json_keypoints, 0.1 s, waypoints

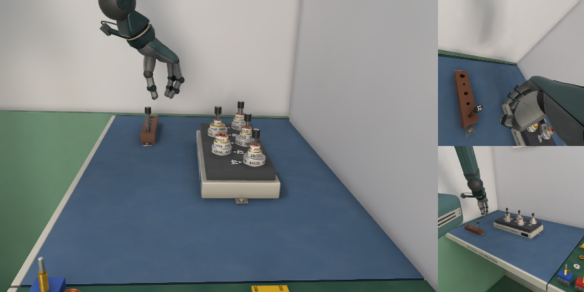R 615 114 136, 0 0 -100, 98 18 0, 24, tips 14 27 125, 24 66 126, 6 67 125. Camera 284 -807 356, 45 83 -34, 89 -46 5
{"arm": {"points": [614.7, 113.8, 255.6, 593.3, 109.6, 135.5, 636.8, 117.5, 135.6], "thumb": [14.4, 27.2, 124.7], "index": [23.7, 66.3, 125.9], "middle": [6.5, 66.5, 125.3]}}

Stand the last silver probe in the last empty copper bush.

{"arm": {"points": [595.5, 145.9, 250.4, 574.4, 140.4, 130.4, 617.5, 150.9, 130.5], "thumb": [14.6, 27.1, 124.7], "index": [23.7, 66.4, 125.9], "middle": [6.5, 66.6, 125.3]}}
